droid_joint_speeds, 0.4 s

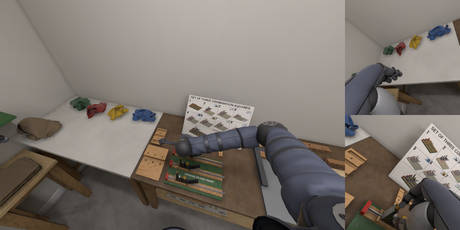R joints 64 38 -100 109 20 -88 114, 509 -176 123, 10 -4 -99, 86 -49 10, 9, tips 15 30 125, 15 63 125, 6 44 74, -10 41 66, -21 39 59. L joints 103 97 -68 133 91 -86 37, 368 372 479, 0 0 -100, -100 0 0, 96, tips 15 12 123, 21 -106 124, 4 -106 125, -13 -107 122, -28 -104 102. Torso joints 891. Base. Camera 127 -19 747, 72 -18 -67, -24 -97 0

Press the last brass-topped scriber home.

[0.08, -0.02, 0.11, 0.25, 0.11, -0.30, -0.02, 0.66, 0.001, -0.038, 0.000, 0.000, 0.051, 0.001, 0.000, 0.000, 0.000, 0.000, 0.000, 0.000, 0.000, 0.000, 0.000, 0.02, 0.04, 0.01, 0.02, 0.03, 0.00, -0.02, 0.00, 0.000, 0.000, 0.000, 0.000, 0.000, 0.000, 0.000, 0.000, 0.000, 0.000, 0.000, 0.000, 0.000, 0.000, 0.000, 0.000, 0.000, 0.000, 0.000]
